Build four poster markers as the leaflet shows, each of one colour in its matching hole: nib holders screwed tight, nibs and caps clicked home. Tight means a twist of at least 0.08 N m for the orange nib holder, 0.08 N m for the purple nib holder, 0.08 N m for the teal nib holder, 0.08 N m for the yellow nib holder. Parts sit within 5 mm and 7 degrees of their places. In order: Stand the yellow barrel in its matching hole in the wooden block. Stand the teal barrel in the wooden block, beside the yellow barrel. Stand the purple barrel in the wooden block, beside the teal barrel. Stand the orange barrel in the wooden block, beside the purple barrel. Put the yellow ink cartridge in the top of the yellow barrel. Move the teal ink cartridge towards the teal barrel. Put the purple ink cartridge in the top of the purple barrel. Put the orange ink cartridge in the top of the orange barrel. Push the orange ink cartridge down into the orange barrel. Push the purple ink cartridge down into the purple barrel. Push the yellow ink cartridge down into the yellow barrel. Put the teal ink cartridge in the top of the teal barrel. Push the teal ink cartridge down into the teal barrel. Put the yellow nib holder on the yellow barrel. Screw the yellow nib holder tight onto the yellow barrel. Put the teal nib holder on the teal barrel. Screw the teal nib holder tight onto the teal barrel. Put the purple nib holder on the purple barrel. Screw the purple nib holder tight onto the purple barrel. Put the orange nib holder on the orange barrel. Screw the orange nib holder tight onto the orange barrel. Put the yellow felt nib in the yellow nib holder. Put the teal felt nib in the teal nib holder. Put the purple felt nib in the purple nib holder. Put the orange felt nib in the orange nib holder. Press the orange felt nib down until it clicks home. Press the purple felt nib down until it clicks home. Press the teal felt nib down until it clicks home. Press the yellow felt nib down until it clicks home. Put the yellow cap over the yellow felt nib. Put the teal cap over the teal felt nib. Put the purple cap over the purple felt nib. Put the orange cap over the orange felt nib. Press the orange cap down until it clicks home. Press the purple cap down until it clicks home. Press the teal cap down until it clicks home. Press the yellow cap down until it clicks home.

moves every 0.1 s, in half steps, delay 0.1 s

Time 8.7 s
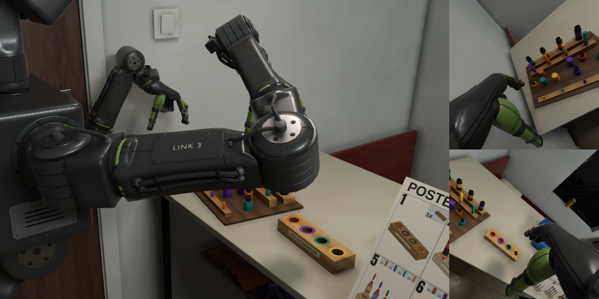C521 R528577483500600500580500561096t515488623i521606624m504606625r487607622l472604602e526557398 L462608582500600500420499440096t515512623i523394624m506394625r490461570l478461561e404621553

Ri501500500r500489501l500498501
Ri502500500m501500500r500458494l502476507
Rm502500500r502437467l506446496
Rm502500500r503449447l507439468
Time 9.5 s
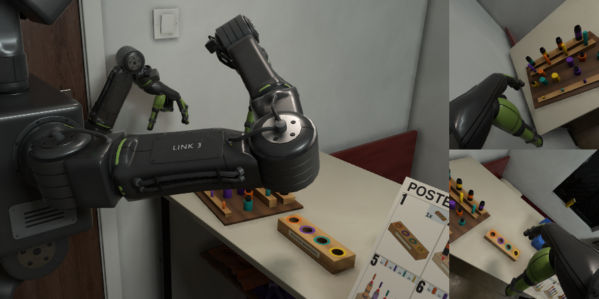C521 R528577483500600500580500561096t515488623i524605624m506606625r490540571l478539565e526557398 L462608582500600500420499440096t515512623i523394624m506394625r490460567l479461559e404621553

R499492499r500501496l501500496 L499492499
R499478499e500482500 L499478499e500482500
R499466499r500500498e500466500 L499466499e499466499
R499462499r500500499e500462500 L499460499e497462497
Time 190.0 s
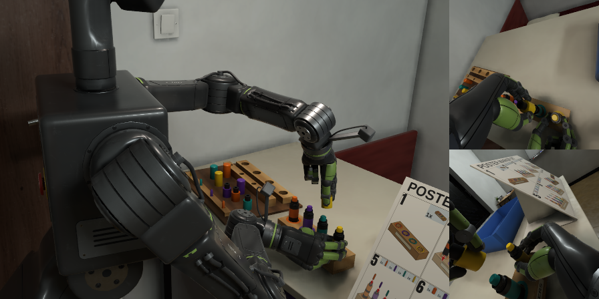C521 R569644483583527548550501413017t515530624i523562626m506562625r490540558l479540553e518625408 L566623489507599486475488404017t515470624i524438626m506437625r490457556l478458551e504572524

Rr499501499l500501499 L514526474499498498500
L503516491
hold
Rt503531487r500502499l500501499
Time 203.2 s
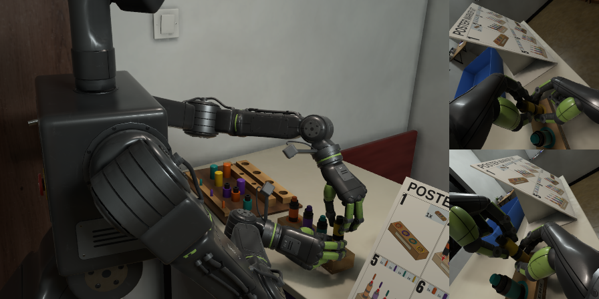C521 R569644483583527548550501413017t514530624i523562625m506562625r490543556l478542551e518626408 L570634483499600500453500588017t515470624i524438625m505437625r490457556l478458551e494588531

L501502497500598500500e571470423
L501502497500596500500
L499500498500576500500t500491498i499505499m500504499
L498500497501540502500t499500500i500501500m500501500
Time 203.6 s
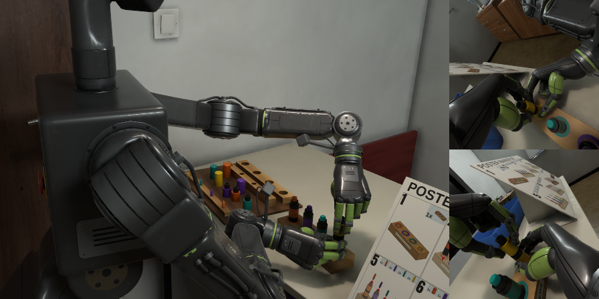C521 R569644483583527548550501413017t515530624i523562626m506562625r490543556l478542551e518625408 L570634483500600499520501598017t515470624i524438625m505437625r490457556l478458551e507582514

L497500499503510501500t500502500i500498500m500498500
L498500501503492501500t500504500i500496500m500496500
L498500501502466499500t500506500i500492500m500493500r500501502l500501501
L500498500502432499500t500505500i499493500r500504504l501502505e451520577
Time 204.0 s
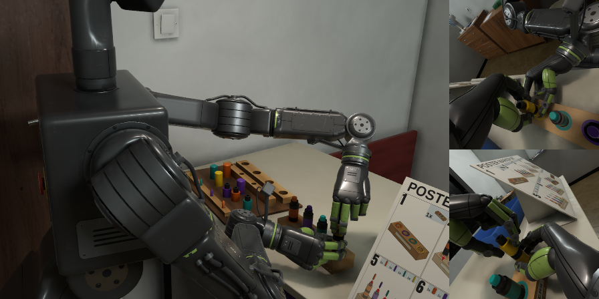C521 R569644483583527548550501413017t515530624i523562625m506562625r490543556l478542551e518625408 L570634483499600500525500597024t515473624i524435626m505434626r490457556l478458551e506583516

L497496499500408500500t500502500i499496500m501497500r500501505l500501504
L494496499500402500500r500501503l500501503
L496496498499402498500i500501500r500499504l500501504
L497496495499408498500l501501504
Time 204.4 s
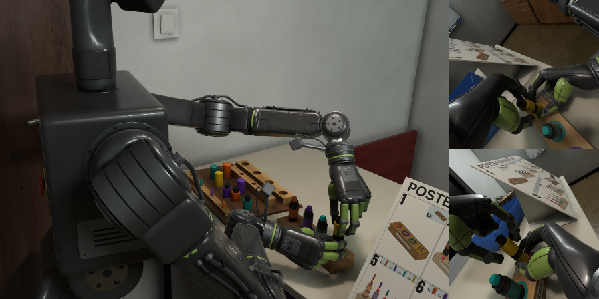C521 R569644483583527548550501413017t515530624i523562625m506562625r490543556l478542551e518625408 L570634484499600501461499592032t515476624i523429626m506430626r490459561l478460555e492586533

L497498492497414499500r500499503l501500504
L498498494499414498500r500500502e475528510
L499498496500410500500e480570482
L498498497500404500500r500501501e493582461
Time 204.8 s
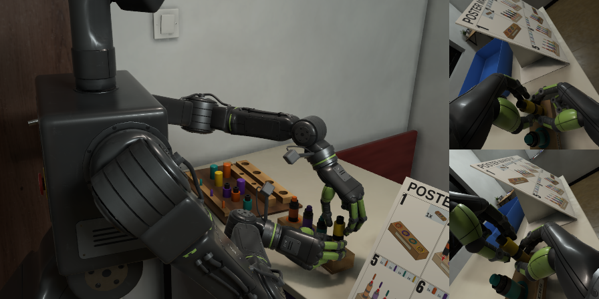C521 R569644483583527548550501413017t515530624i523562625m506562625r490543556l478542551e518625408 L569634483499600500413499549031t515476624i524430626m506430626r490459564l479461559e486593536

L499498498500396500500r500501501
L501498497500390500500t500495500i500507500m500506500r500501501
L502496496500390500500
L499498496503404501500t500495500i500507500m500506500
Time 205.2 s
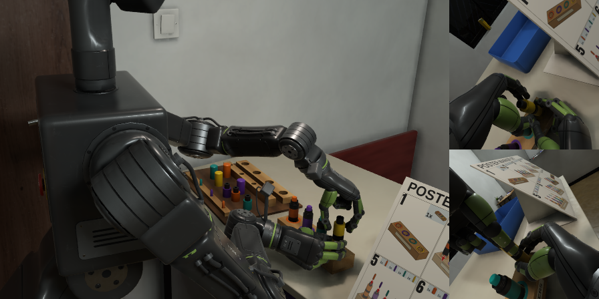C521 R569644483583527548550501413017t515530624i523562625m506562625r490543556l478542551e518626408 L570634482500600499403500476026t515474624i524434626m506433626r490460566l479461560e491602525

L498498497503442501500t500495500i500507500m500506500
Lt501499499i500502499m500502499
Lt501493498i499504498m500505498r500500499l500500499
Lt502486495i499506497m499507496r500500497l500500497
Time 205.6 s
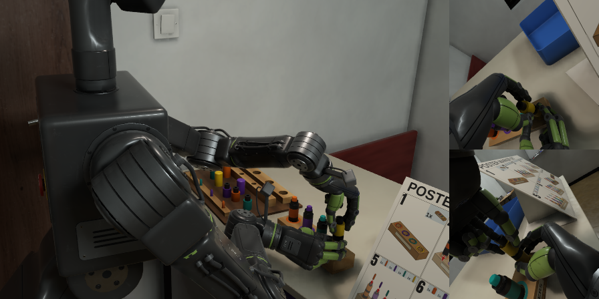C521 R569644483583527548550501413017t514530624i523562625m506562625r490543556l478542551e518626408 L570634482501600500418500443020t515472625i524438626m507436626r490460566l479461560e494604519

Lt502486496
R501498497 L499498498501502502500t501489497m500506497r500500497l501500497
L499500498501532502500m500506498r500500497l501499498
L497500499501576502500l501499498
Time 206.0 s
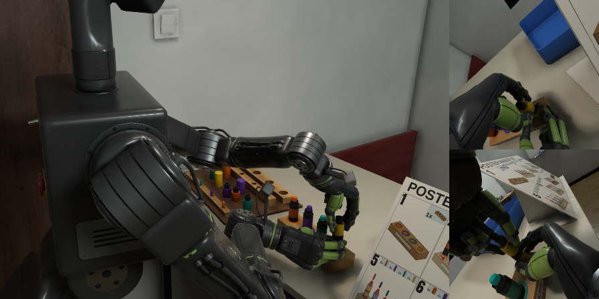C521 R569644483583527548550501413017t514530624i523562625m506562625r490543556l478542551e518626408 L570634482500600500416500446018t515470624i524439625m506436625r490460562l479461556e493603521

L496500501498604501500t500488497m500507498r500500497l500500498
L496500501498610501500t500486496i498507498m500508497l500500498
L497500499499608498500t501485496r500499497l500500498e476458553
L498500497499602498500i498508498l500499498e494434545
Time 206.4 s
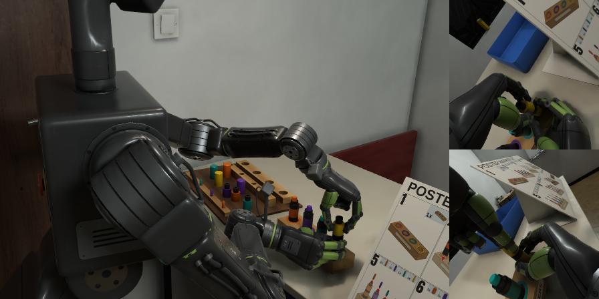C521 R569644483583527548550501413017t514530624i523562625m506562625r490543556l478542551e518626408 L569634482499600500401499517018t515470624i524439625m507436625r491460559l479460554e486598533

L499500498498594501500l500499498e511424531
L498500501498588501500r499499498
L499498503497586499500
L500498500498590501500
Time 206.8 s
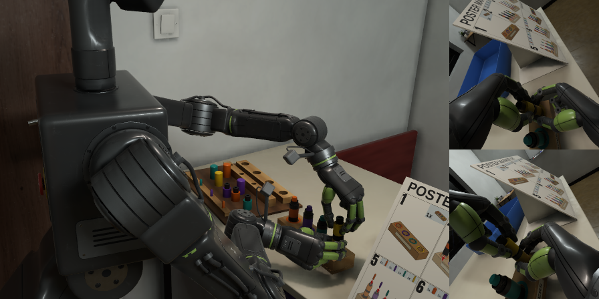C521 R569644483583527548550501413017t514530624i523562625m506562625r490543556l478542551e518625408 L569634483499600500434499575017t515470624i523439625m507436625r490459557l479459552e490588535

L500500500500596500500t500485495r500498499l500499499
L499500498500600500500
L499500498500596500500
L501500497500586500500t500489497i499505498m500506498
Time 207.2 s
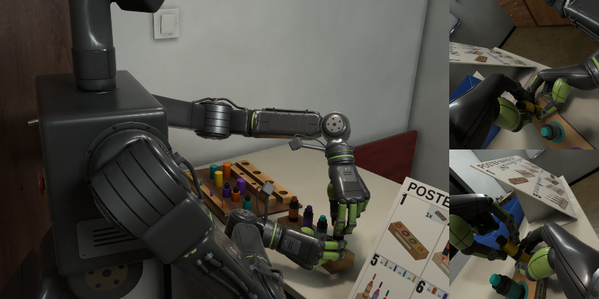C521 R569644483583527548550501413017t514530624i523562625m506562625r490543556l478542551e518625408 L569634483499600500499500600017t515470624i523439625m507436625r490457556l478458551e503585520

L499498498500554500500t500497499i500501499m500502499r500501500
L499498498502520499500t500501500i500499500m500499500
L498498501502496499500t500503500i500497500m500496500
L498498501502478499500t500505500i500493500m500494500r500500501l500501501e485504527
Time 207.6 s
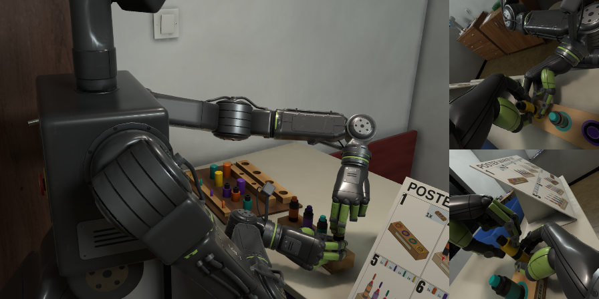C521 R569644483583527548550501413017t515530624i523562625m506562625r490543556l478542551e518625408 L570634483499600500530500595020t515472624i524438625m507435625r490458556l478458551e508582513

L500498500502444499500t500506500i500491500m500494500r500501504l500502504
L500498500502412499500t500503500m500497500r500501503l500501503
L498496501499400498500i500498500r500502506l501501505e428526586
L497496499499400498500m500501500r500500504
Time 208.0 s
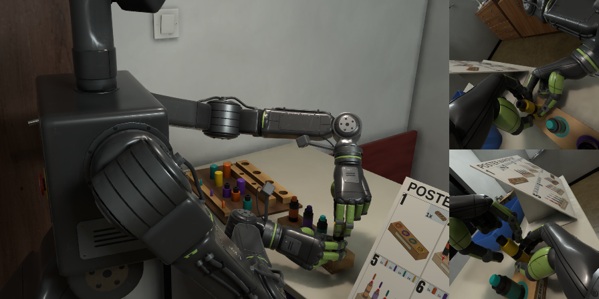C521 R569644483583527548550501413017t514530624i523562625m506562625r490543556l478542551e518625408 L570634483499600501484499599033t515477624i524429625m507429625r490459559l478460554e496586529

L497498495499404498500r500500503l500500503
L498496494499412498500r500500502l500500502
L498496494497416499500r500500502e472520516
L497498495498412501500l500500501e479556490
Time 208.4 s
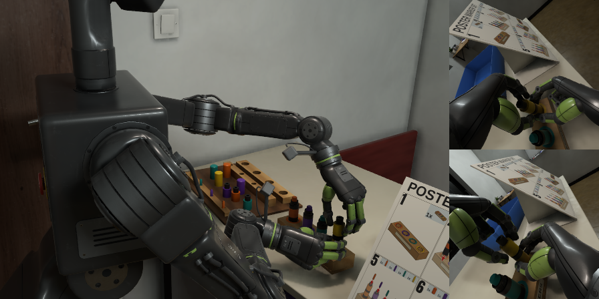C521 R569644483583527548550501413017t514530624i523562625m506562625r490543556l478542551e518625408 L570634483499600501425499566032t515477624i524430625m507430625r490459563l478460558e487588537

L497500495500406500500r500500502l500500501e488580465
L501498497502398499500
L501498497502392499500t500497501i500504500m500505500l501501501
Rt504531487i499484494 L501496497502390499500i500505500l501501501
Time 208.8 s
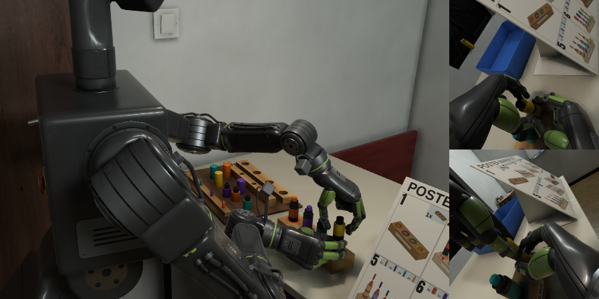C521 R569644483583527548550501413017t514530624i523562625m506562625r490543556l478542551e518625408 L569634483499600500400499502031t515477624i524430625m507430625r490459565l478460559e488601529

L501498497500396500500t500496500m500505500
L499498498501430502500t500495500i500505500m500505500
Lt500495500i500505500m500505500
Lt500496500i500505500m500500499
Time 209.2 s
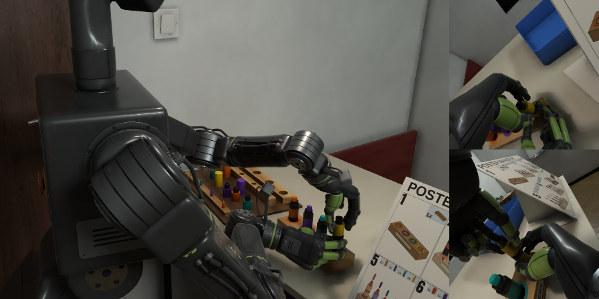C521 R569644483583527548550501413017t515530624i525562625m506562625r490543556l478542551e518625408 L570634482500600500417500444021t515472625i524436625m507436626r490459566l479461560e494604519

Lt500501500i500503500
L498500497500504500500t500493498i499502499m499505498
L499500498500540500500t501488496i499505498m499509498r500500497l500500497
L499502498501584502500t501486496l501500497
